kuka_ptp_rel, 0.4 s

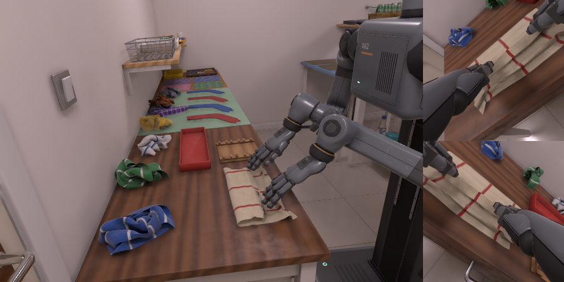R joints -1 21 -51 128 -11 -93 52, 387 -47 837, -13 0 -99, 99 2 -13, 28, tips 57 103 74, 33 143 97, 6 153 102, -22 144 97. L joints -5 41 -45 138 0 -86 57, 380 136 837, -13 0 -99, -99 -2 13, 28, tips 58 -103 74, 33 -143 96, 6 -153 101, -22 -144 97. Torso joints 663. Base. Camera 632 783 1325, -1 -91 -41, -100 5 -8

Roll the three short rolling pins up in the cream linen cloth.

R: PTP_REL {A1 -0.93, A2 0.59, A3 -0.84, A4 0.21, A5 -1.19, A6 1.00, A7 0.62}
R: GRIP(27.6)
L: PTP_REL {A1 -0.83, A2 0.19, A3 -0.64, A4 0.02, A5 -1.03, A6 0.66, A7 0.38}
L: GRIP(28.2)
